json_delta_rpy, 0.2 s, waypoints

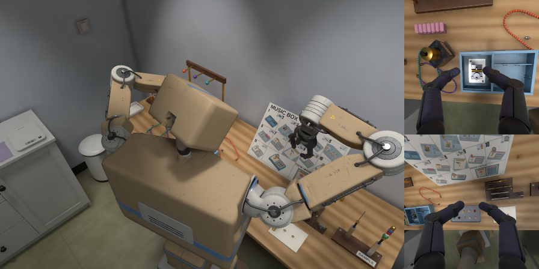R 387 -278 310, 31 9 -95, -46 -86 -23, 27, tips 0 -22 146, 0 22 146. L 481 302 153, 32 1 -95, -27 -96 -10, 44, tips 0 30 146, 0 -30 146. Base. Camera -396 -305 1069, 63 37 -69, 47 -88 -4

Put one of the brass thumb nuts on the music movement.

{"right": {"position": {"x": 6.8, "y": -32.7, "z": -17.8}, "rotation": {"roll": 9.0, "pitch": 5.7, "yaw": -29.3}, "thumb": {"thumb_x": 0.0, "thumb_y": -0.2, "thumb_z": 0.0}, "index": {"index_x": 0.0, "index_y": 0.3, "index_z": 0.1}}, "left": {"position": {"x": -0.2, "y": 0.1, "z": -0.1}, "grip": 0.34, "thumb": {"thumb_x": 0.0, "thumb_y": 0.1, "thumb_z": 0.0}, "index": {"index_x": 0.0, "index_y": 0.3, "index_z": 0.0}}, "base": {"forward": -0.3, "left": -0.7, "turn_left": 0.0}}
